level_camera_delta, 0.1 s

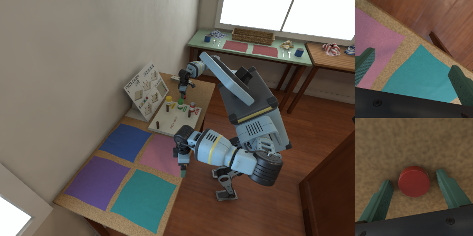R 77 936 1235, 1 100 -1, -27 0 -96, 66. L 45 776 485, 0 100 0, 4 0 -100, 110. Base. Camera 1749, 2 69 72, 100 -3 0

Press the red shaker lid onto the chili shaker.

R500500500500500500500 B500500500
